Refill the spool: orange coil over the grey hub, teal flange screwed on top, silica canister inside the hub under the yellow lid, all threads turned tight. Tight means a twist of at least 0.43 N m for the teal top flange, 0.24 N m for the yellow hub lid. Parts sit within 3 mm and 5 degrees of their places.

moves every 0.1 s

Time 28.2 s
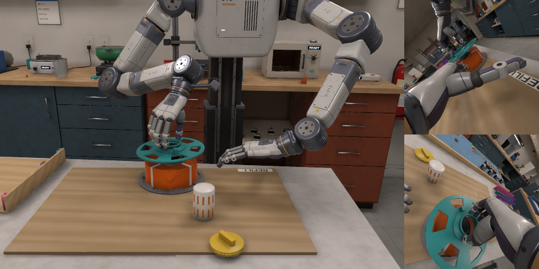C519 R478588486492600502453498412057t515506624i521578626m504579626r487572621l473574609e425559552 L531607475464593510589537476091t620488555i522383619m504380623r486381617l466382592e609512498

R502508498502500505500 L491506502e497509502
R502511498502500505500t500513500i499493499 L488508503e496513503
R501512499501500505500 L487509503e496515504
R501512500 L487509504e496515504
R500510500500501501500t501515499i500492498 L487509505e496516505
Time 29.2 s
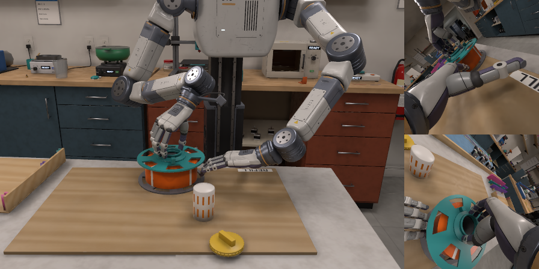C519 R478594485487599508432497427057t513506624i521578625m504579625r487572621l473574609e437565550 L518617479464593510589537476091t620488555i522383619m504380623r486381617l466382592e604526502

R499501499500524500500e572531532 L495507501e496509504
R498501501500522500500e574523530 L497505501e497507503
R498501501500523501500e570514520 L498506501
R498501501501526501500t504515500i499492499m500494499e571506511 L498507500
R498502501501524500500t503514500e562501504 L498506500
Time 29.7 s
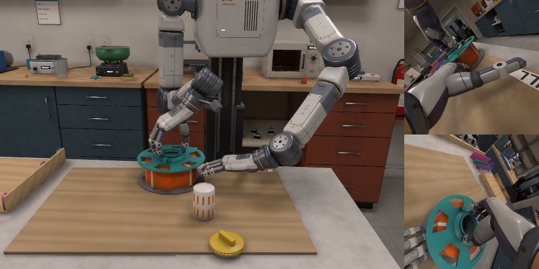C519 R478594485491599512410497457057t515506624i521578625m504579625r487572621l473574609e472575561 L517619479464593510589537476091t620488555i522383619m504380623r486381617l466382592e602530503

R499502501500515500500m500495499
Rt502515499m501494499 L500501500
Rt502516499i500490499
Rt502517499
Rt501510500i500494499m500496499 L500501500
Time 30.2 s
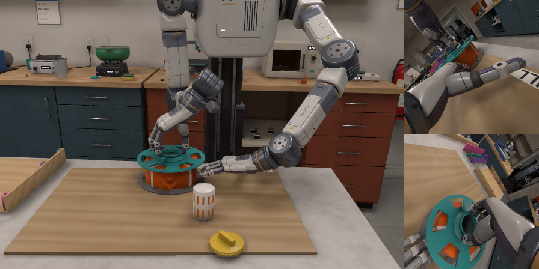C519 R478594485493599513405497469057t515507624i521578625m504579625r487572621l473574609e481575561 L517620479464593510589537476091t620488555i522383619m504380623r486381617l466382592e601531504

Rt500502500i500499500m500499500 L500504499
R502501500499500502500t500498500i500502500m500502500r500502500l500502500 L500506499
R505499498496498506500t500496500i499504500m500504500r500504500l500504500e494500501 L501507499
R508498494493495509500t500492500i499511500m500511500r500512500l500511500e491500501 L501508500m499502502
R508497488491493510500t500486499i500518499m500518499r500518501l500520498e490500499 L501509500i500501501m499505503
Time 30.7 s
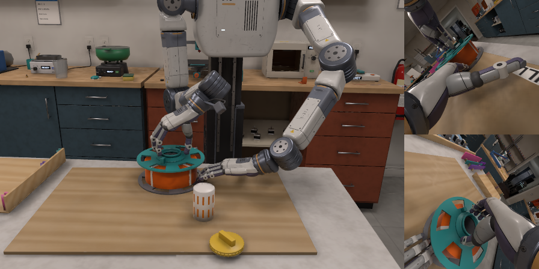C519 R479594484485599508406489467068t515502624i521585626m504585626r487577621l473580609e479575561 L517622479463592510589539476094t620488555i522381618m504376621r486381617l466382592e600533504

R505496483490492510500t500493500i500514500m500514500r500518500 L501510500i500503502m499509505
R500496476490490510500t500498500i500506500m500506500r500514500 L501510500i500507504m499512506
R493496473489488510500l500504498 L501510500i501508505m499515506r499500501
R486496473489486510500 Li501509505
R479497476490485508500t500501500 Li501510505
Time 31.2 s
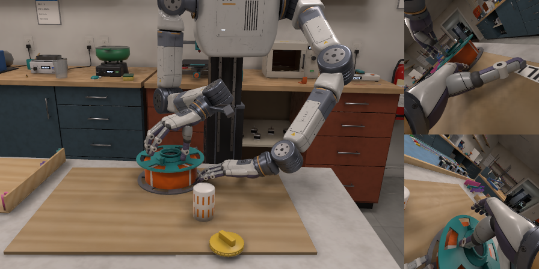C519 R476591470467593482421463452087t515495624i521598626m504598626r487598622l473595607e471575559 L517623479460591510588541476095t620488555i522381618m504375621r486380617l466382592e599535506

R472499482494485504500l499503499 Li501513506m499513505r500501501
R468500491498486501500e455494512 Lr500502500
R468500501499486500500e451490519 Li501513506r501501499
R471500511500485500500 Li501514506m499512504r501500498
R476501520500485500500
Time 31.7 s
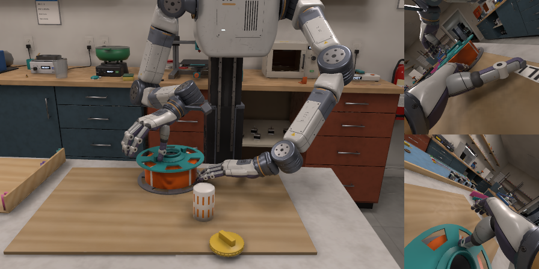C519 R461591470471591471436459435087t518496624i521598626m504598626r487598622l472598606e448571567 L516623479460591510588542476094t620488555i523382619m504376621r487381616l466382592e599535506

R485501527500485500500t497501500 Li500514506r500499500
R496501531500485500500t496500500 Li500514506
R506501532500485500500
R517502530500485500500t497497500e476479526 Li499513506
R525502525501485500500
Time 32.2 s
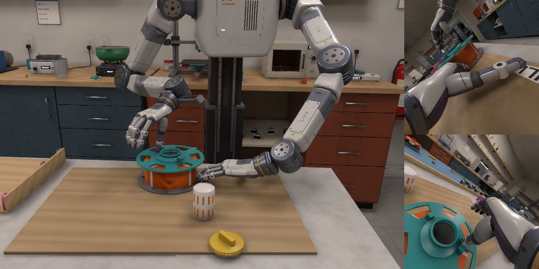C519 R464591485480591464456459420084t514499625i521598626m504598626r487598622l472598606e431559585 L516623479460591510588542476093t620488555i522382619m504377621r487380616l466382592e599535506

R533501517501485500500t498496499 Li499512505m499512504
R537501508500485500500t500496499 L503510499i500509504
R540501498500485500500
R539501488500485500500t502497499e505509481
R534500478500486499500t503497499e503510472
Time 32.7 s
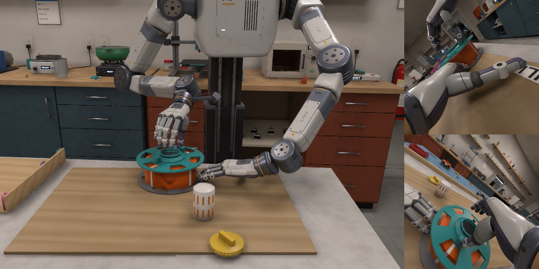C519 R483591486490591460479459411088t511495624i521598626m504598626r487598622l472598606e431560584 L516623479460591510588541476094t620488555i522382618m503376621r487380616l466382592e599535506

R528500471500485499500t504498500e499507467
R519501466500485499500t505499500e494503465
R510501463500485500500t505501501e487496464
R498501464500486500500t504503501e479488466
R488500466500485500500t503505501
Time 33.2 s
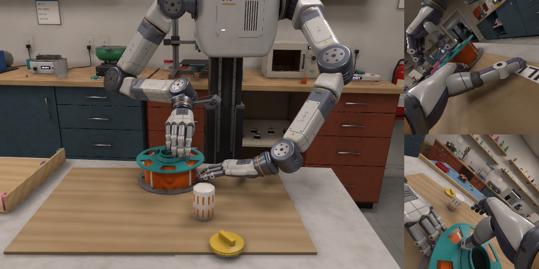C519 R490591470499591459500459409092t516491623i521598626m504598626r487598622l472598606e426560566 L517623479460591510588541476094t620488555i522382618m503376621r487380616l466382592e599535505

R479501473500485499500t502506501
R473500481500485499500t500506501
R469500492500485500500t499505501
R468500502500485500500t497505501
R470502513500486500500t496503501
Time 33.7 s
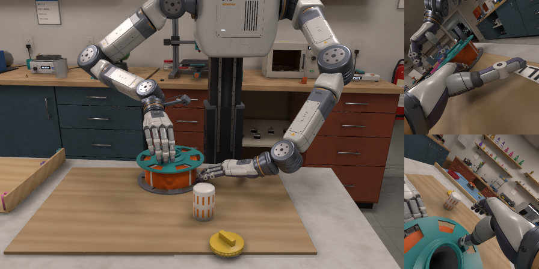C519 R477591463511591461524459412084t519498625i521598626m504598626r487598622l472598606e407541559 L517623479460591510588541476094t620488555i522381618m504376621r487380616l466382592e599535505

R476502522500486500500t495501500
R484502531500485500500t495498499
R493502535500484500500t496496499
R503503538501485500500t497494499
R513502536501485500500t498493499
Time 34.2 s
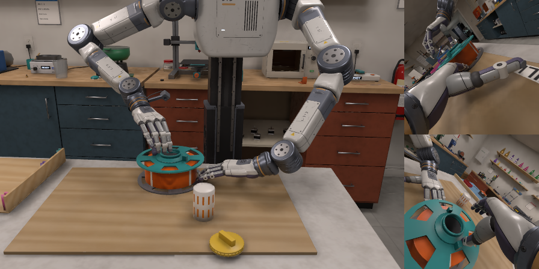C519 R472591481521591466548459422083t512500625i521598626m504598626r487598622l472598606e397524568 L516623479460591510588541476094t620488555i522382618m504376621r487380616l466382592e599535505

R523501531500485500500t500494499
R530501524500485500500t501495499
R537501516501485500500t503496499
R539501507501486500500t504497500
R536500497500486500500t506499500
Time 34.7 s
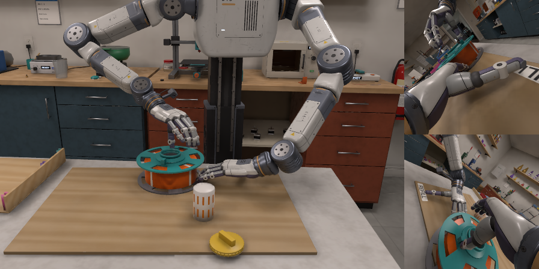C519 R490592491529591472567460438091t512492623i521598626m504598626r487598622l472598606e396523561 L516623479460591510588541476094t620488555i522382618m504376621r487380616l466382592e599535505

R531500490501487499500
R524501485502489501500t505503501
R517502483502491503500t504505501e507495459
R513502482502492504500e508493462
R512502483503492503500t501506501e509490462
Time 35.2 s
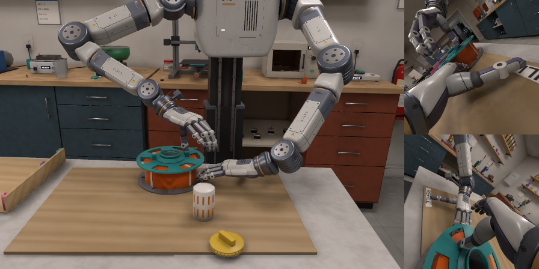C519 R499592485530593479578463449090t518493624i521598626m504598626r487598622l472598606e399521540 L516623479460591510588541476094t620488555i522382618m504376621r487380616l466382592e599535505

R507502481503492503500t499505501e509485462
R503502480503492504500t498505501e509479462
R502502481502492504500t498505501e511475461
R500502482502492505500t497504501e514469459
R498503483503492506500e517464458
